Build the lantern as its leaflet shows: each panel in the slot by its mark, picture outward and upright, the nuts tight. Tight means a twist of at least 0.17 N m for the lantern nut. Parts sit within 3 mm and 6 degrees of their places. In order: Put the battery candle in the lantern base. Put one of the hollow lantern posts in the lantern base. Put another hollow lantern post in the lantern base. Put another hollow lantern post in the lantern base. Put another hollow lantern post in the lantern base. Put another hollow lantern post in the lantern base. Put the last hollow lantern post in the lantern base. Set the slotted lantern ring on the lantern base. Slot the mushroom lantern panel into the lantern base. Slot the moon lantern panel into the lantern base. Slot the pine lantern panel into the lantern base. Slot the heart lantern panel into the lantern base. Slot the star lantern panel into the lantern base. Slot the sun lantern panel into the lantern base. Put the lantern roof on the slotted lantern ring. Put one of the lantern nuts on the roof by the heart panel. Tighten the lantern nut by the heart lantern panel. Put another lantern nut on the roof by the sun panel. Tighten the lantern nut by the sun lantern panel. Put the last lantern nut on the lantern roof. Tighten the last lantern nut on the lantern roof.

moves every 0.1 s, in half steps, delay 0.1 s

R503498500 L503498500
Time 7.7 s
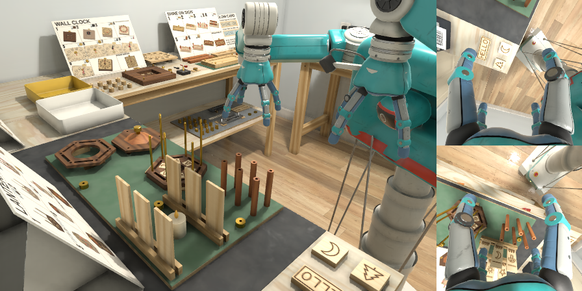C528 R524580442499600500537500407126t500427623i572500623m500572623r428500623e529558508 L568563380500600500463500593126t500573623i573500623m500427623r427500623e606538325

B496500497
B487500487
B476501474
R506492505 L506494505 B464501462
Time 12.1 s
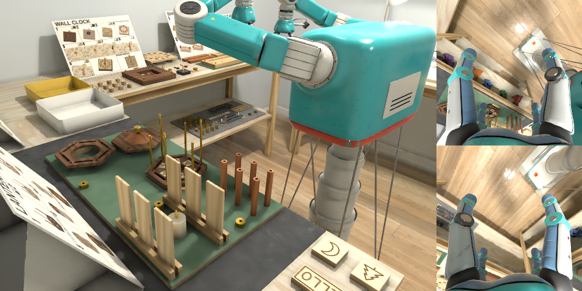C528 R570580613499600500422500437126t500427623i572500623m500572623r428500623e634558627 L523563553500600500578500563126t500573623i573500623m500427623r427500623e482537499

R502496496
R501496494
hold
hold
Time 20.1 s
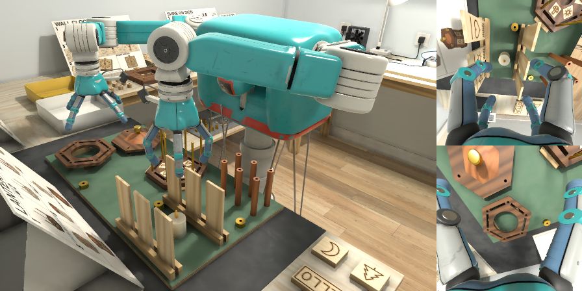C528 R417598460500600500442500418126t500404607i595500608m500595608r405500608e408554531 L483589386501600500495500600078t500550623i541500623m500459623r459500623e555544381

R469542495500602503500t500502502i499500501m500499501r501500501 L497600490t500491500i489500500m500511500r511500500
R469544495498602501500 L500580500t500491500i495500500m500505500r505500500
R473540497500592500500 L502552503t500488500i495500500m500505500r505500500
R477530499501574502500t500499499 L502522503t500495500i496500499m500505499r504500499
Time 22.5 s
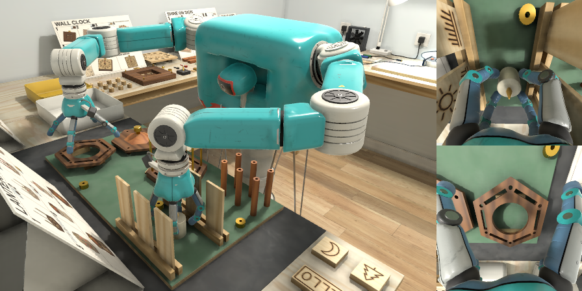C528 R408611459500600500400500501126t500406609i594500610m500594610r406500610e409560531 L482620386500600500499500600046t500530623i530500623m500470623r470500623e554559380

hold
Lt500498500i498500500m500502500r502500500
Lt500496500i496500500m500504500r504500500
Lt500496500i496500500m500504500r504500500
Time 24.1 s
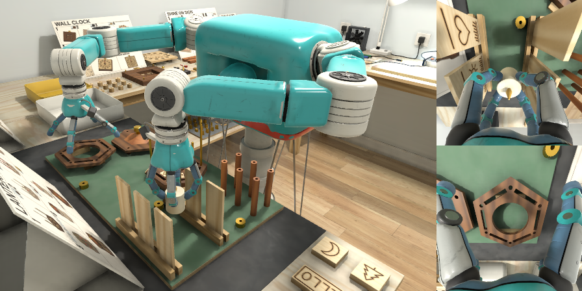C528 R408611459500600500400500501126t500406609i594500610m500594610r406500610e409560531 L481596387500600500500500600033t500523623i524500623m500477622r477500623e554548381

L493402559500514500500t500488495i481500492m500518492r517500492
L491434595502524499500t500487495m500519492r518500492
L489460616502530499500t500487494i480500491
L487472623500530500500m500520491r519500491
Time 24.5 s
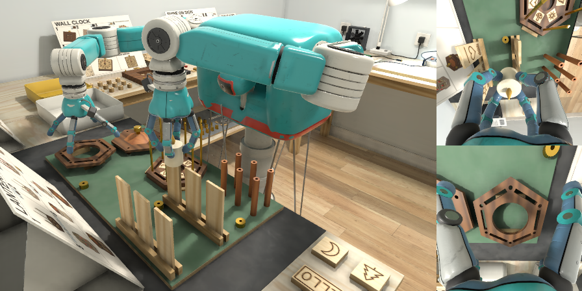C528 R408611459500600500400500501126t500406609i594500610m500594610r406500610e409560531 L480581404500600500515500599033t500523623i524500623m500477623r477500623e548540384

L486476625500532500500t500486494i479500490
L486478625500532500500e446478534
L488488624501532502500m500521490r520500490
L489504619501530502500t500485493i478500489
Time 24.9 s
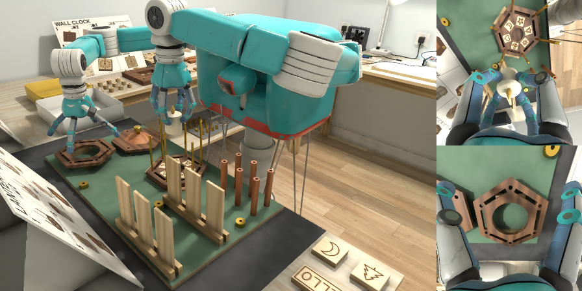C528 R408611459500600500400500502126t500406609i594500610m500594610r406500610e409560531 L477578431500600500538500592033t500523623i524500623m500477622r477500622e536536391

L492544589502522499500m501522490r521500490
L494588551502512499500i477500489m501522489
L499616520500506500500t500484493i476500488m501523489r522500489
L502620506m501523489
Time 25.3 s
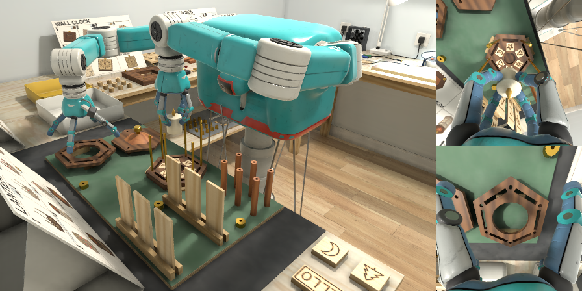C528 R408611459500600500400500501126t500406609i594500610m500594610r406500610e409560531 L475594444500600500549500587033t500523623i524500623m500477622r477500622e529545395

L502602503
L501578502
L503544500
L503514500
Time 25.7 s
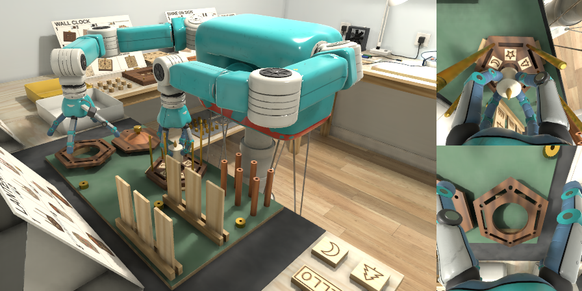C528 R408611459500600500400500501126t500406609i594500610m500594610r406500610e409560531 L475612444500600500549500587033t500523623i524500623m500477622r477500622e528555394

hold
hold
L501506502
L504514502
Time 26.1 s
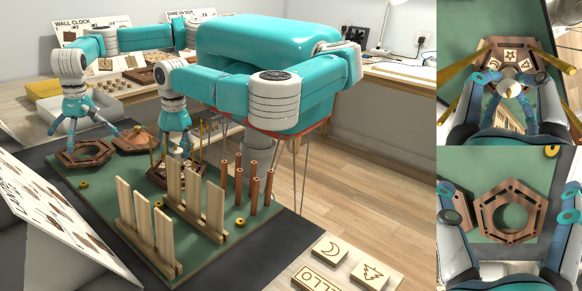C528 R408611459500600500400500501126t500406609i594500610m500594610r406500610e409560531 L475613444500600500549500587033t500523623i524500623m500477622r477500622e528556394

L504518502
L502516503
L501516502
L501514502
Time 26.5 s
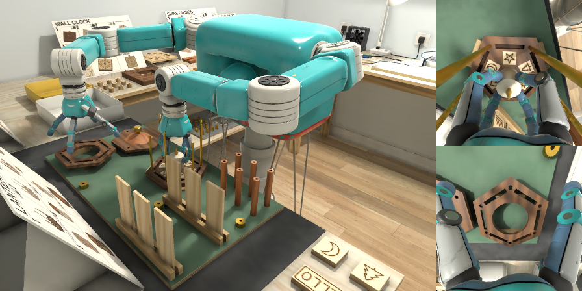C528 R408611459500600500400500502126t500406609i594500610m500594610r406500610e409560531 L476617444500600500549500587033t500523623i524500623m500477622r477500622e528558394

L501508502
hold
Lm501523489
Lm501523489
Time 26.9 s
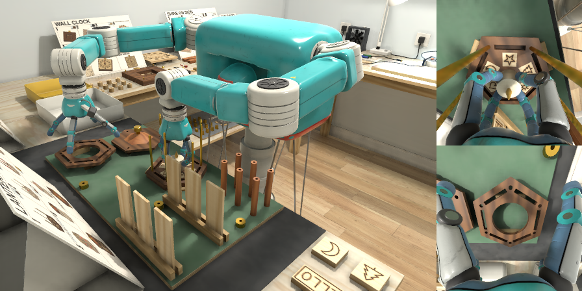C528 R408611459500600500400500501126t500406609i594500610m500594610r406500610e409560531 L476619444500600500549500587033t500523623i524500623m500477622r477500622e528559395

Lt500488495i482500492m501518493r517500493
Lt500496499i493500498m500506498r506500498
Lt500501500i501500500m500499500r499500500
Lt500502500i502500500m500498500r498500500
Lt500503500i503500500m500497500r497500500
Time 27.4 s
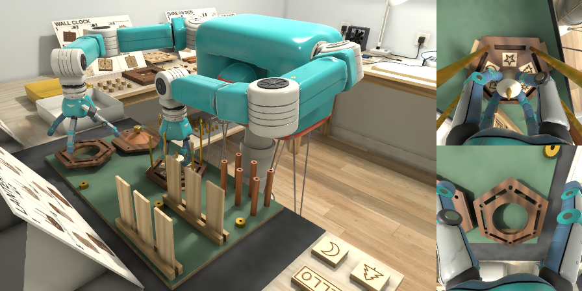C528 R408611459500600500400500501126t500406609i594500610m500594610r406500610e409560531 L476619444500600500549500587037t500525623i526500623m500474623r475500623e528559395

Lt500503500i503500500m500497500r497500500
hold
Lt500502500i502500500r498500500
Lt500502500m500499500r498500500
Li501500500m500499500r498500500
L501494502m500499500
L501478502
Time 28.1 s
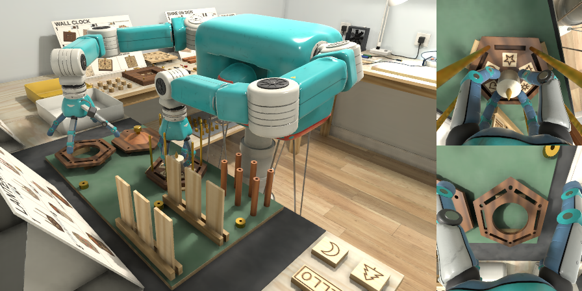C528 R408611459500600500400500501126t500406609i594500610m500594610r406500610e409560531 L476618444500600500549500587045t500529623i529500623m500471623r471500623e528559395

L501456502
L501428502
L500402500
L500384500
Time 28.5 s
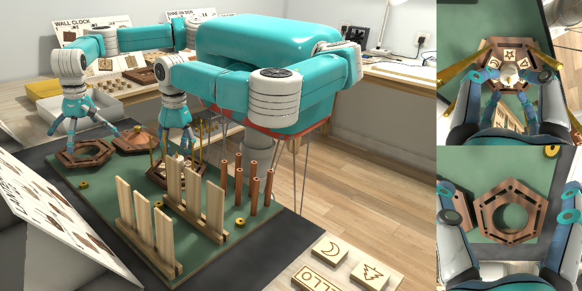C528 R408611459500600500400500501126t500406609i594500610m500594610r406500610e409560531 L476604444500600500549500587045t500529623i529500623m500471623r471500623e528551394

L506380498500498500500
L529412482500484500500
L555452461500468500500
L580492440500456500500
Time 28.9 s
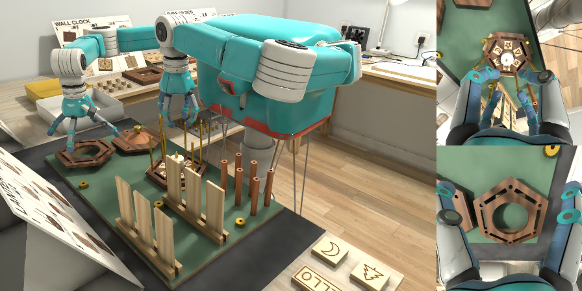C528 R408611459500600500400500501126t500406609i594500610m500594610r406500610e409560531 L481586440499600500538500592045t500529623i529500623m500471623r471500623e535541391

L593518431500448500500
L598530428502444499500
L593532431502446499500e614510460
L570538450499460498500e587512475
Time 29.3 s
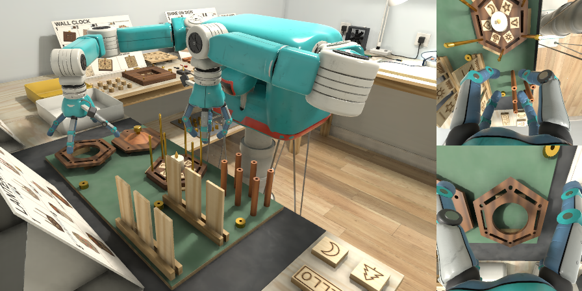C528 R408611459500600500400500501126t500406609i594500610m500594610r406500610e409560531 L501592425499600501499499600045t500529623i529500623m500471623r471500623e559543380

L542542473499476498500e554514486
L518528487e523514494
L505506497500498500500
hold
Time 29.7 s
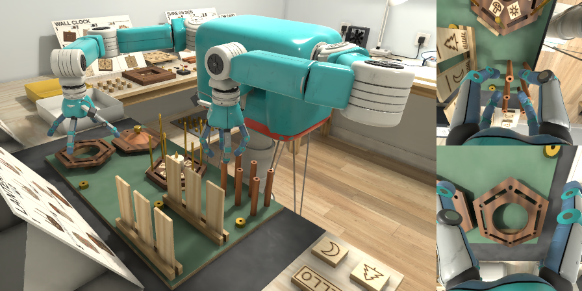C528 R408610458500600500400500502126t500406609i594500610m500594610r406500610e409560531 L507598420500600500488500599045t500529623i529500623m500471623r471500623e566545378

hold
hold
hold
Lt500492500i492500500m500508500r508500500
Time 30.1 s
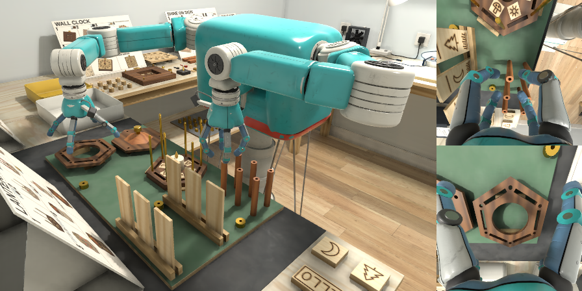C528 R408611459500600500400500501126t500406609i594500610m500594610r406500610e409560531 L507598421500600500488500599045t500529623i529500623m500471623r471500623e566545378

Lt500496499i494500499m500506499r505500499
Lt500485494i478500491m500522491r522500491
Lt500496500i495500500m500505500r504500500
Lr500500502
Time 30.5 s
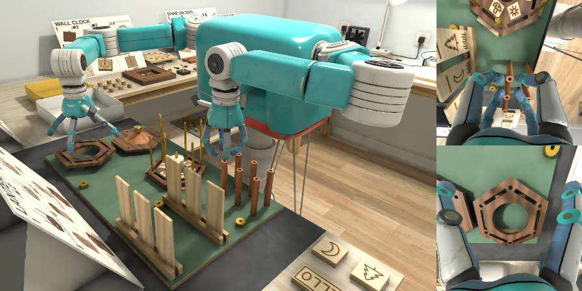C528 R408611459500600500400500501126t500406609i594500610m500594610r406500610e409560531 L507598421500600500488500599019t500517620i515500619m500485619r485500619e566545378

Lt500501503i504500504m500496504r496500504
Lt500491496i487500494m500513494r513500494
Lt500499500i500500501m500500501r501500500
L503508500i503500501
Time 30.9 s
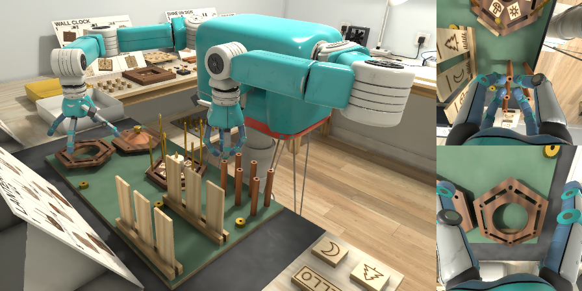C528 R408611459500600500400500501126t500406609i594500610m500594610r406500610e409560531 L507598421500600500488500599013t500515621i512500620m500488620r488500620e566545378

L503526500i507500503m500493503
L503536500r497500502
L503534500
L503524500
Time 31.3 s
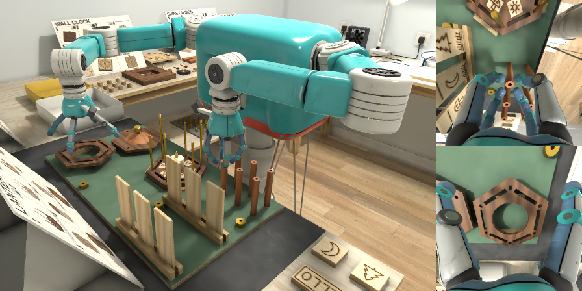C528 R408611459500600500400500502126t500406609i594500610m500594610r406500610e409560531 L507605420500600500488500599024t500519623i518500623m500481623r482500623e566549378

hold
L501500502
hold
hold
Lt500496500i495500500m500505500r505500500
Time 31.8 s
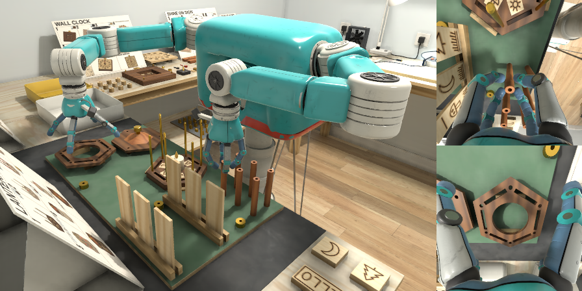C528 R408611459500600500400500501126t500406609i594500610m500594610r406500610e409560531 L507607420500600500488500599024t500519623i519500623m500481623r481500623e566550378

hold
Lt500496501i495500500m500505500r506500500
Lt500496501i495500500m500505500r506500500
Lt500495500i495500500m500505500r506500500
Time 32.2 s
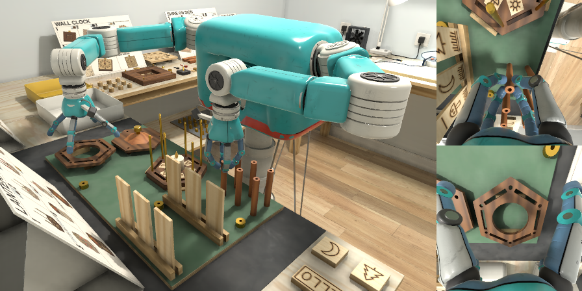C528 R408611459500600500400500501126t500406609i594500610m500594610r406500610e409560531 L507607420500600500488500599014t500514624i514500623m500486623r487500624e566550378

Lt500494500i494500500m500506500r506500500
Lt500497498i496500498m500503498r505500497
Li495500497m500504497
L501488502
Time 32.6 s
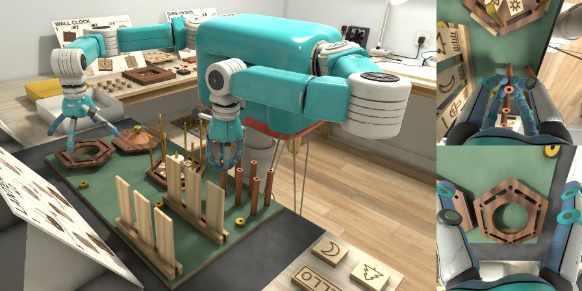C528 R408611459500600500400500502126t500406609i594500610m500594610r406500610e409560531 L507607420500600500488500599011t500512624i512500624m500488624r488500624e566550378

L501470502
L501444502i496500498
L501424502
L495406506500494500500
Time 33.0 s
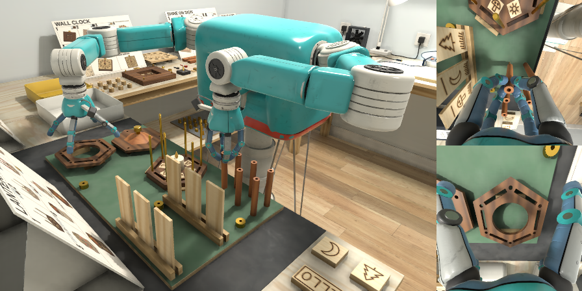C528 R408611459500600500400500501126t500406609i594500610m500594610r406500610e409560531 L507596420500600500488500599011t500512623i512500624m500488623r488500623e566545378

L485394513500486500500e482442513
L466400532500466500500e455438522
L441422552500442500500e421446534
L424444566500426500500e404454544
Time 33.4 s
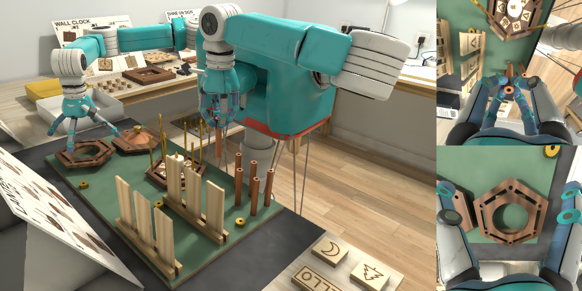C528 R409611459500600500400500502126t500406609i594500610m500594610r406500610e409560531 L499577427500600500464500593011t500512623i512500624m500488623r488500623e557533383

L416454572500418500500e402454555
L415456573500416500500e408454563
L415458573500416500500e413454571
L415458573498414501500
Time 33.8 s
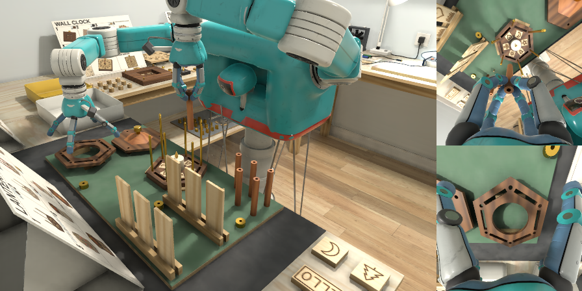C528 R408610459500600500400500502126t500406609i594500610m500594610r406500610e409560531 L481567442501600500416500555011t500512623i512500624m500488623r488500623e536522396

L415458573498414501500
L426474562498428501500
L450502543498450501500
L476514522500472503500
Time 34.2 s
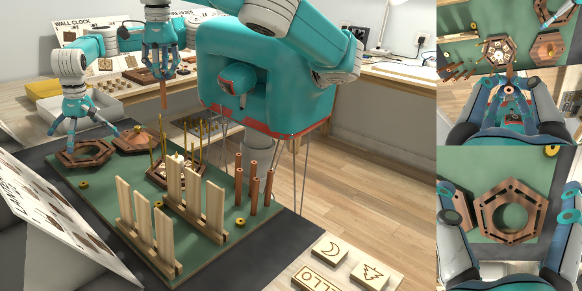C528 R408611459500600500400500502126t500406609i594500610m500594610r406500610e409560531 L465563455501600499400501506011t500512623i512500624m500488623r488500623e523517412

L493508507
hold
hold
L500504500
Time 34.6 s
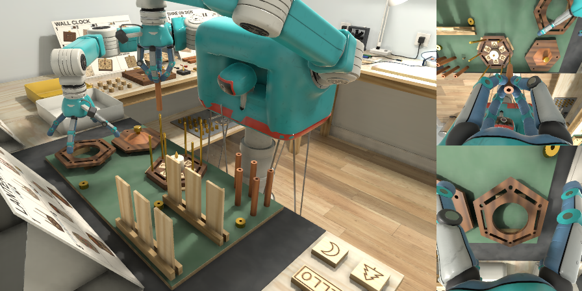C528 R408611459500600500400500502126t500406609i594500610m500594610r406500610e409560531 L464565456500600499400500501011t500512623i512500624m500488623r488500623e522517413

L500512500
L501514502
L501510502
L501506502
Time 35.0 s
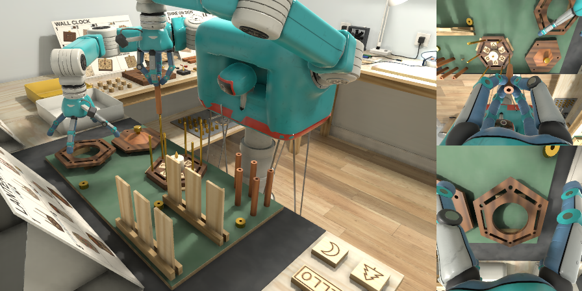C528 R408611459500600500400500501126t500406609i594500610m500594610r406500610e409560531 L464567456500600500400500502011t500512623i512500624m500488623r488500623e522519412

L501506502
hold
hold
hold
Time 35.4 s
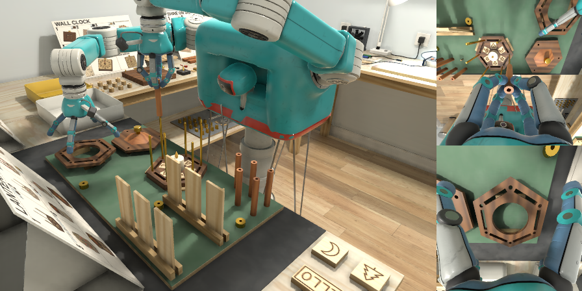C528 R408611459500600500400500502126t500406609i594500610m500594610r406500610e409560531 L464569456500600500400500502011t500512623i513500624m500488623r489500623e522519412

L501514502
L502534503
L501546504
L501550504
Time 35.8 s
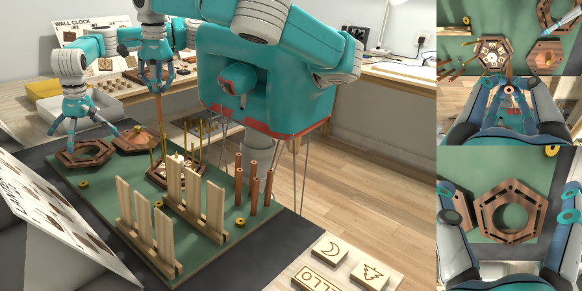C528 R408611459500600500400500502126t500406609i594500610m500594610r406500610e409560531 L464575456500600500400500502011t500512623i513500624m500488623r489500623e521522411

L501552502
L503556500
L501558502
L501560502
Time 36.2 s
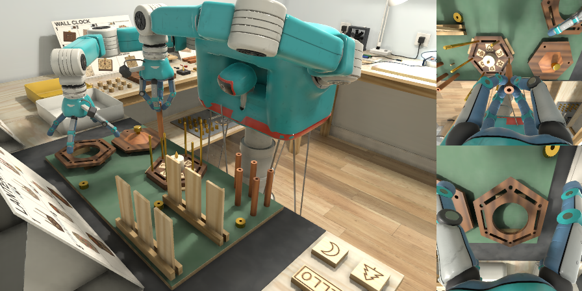C528 R408611459500600500400500502126t500406609i594500610m500594610r406500610e409560531 L464588456500600500400500502011t500512623i512500624m500488623r489500623e519528410

L501558502
L500556500
L501546502
L501534502
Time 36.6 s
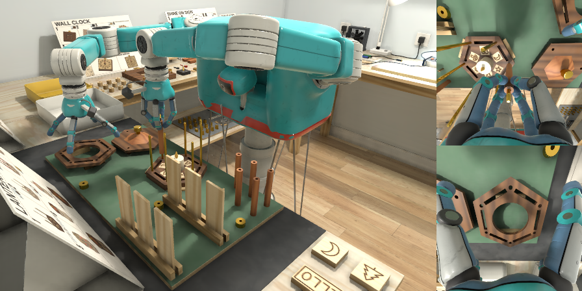C528 R408611459500600500400500502126t500406609i594500610m500594610r406500610e409560531 L464600456500600500400500502011t500512623i512500624m500488623r488500623e518535409

L501518502
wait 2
Lt500498500i496500498m500503499r503500499
Lt500499500i499500500m500501500r501500500
Lt500501500i501500500m500499500r499500500
Lt500502500i502500500m500498500r498500500
Lt500504500i503500500m500496500r497500500
Lt500505500i505500500m500495500r496500500
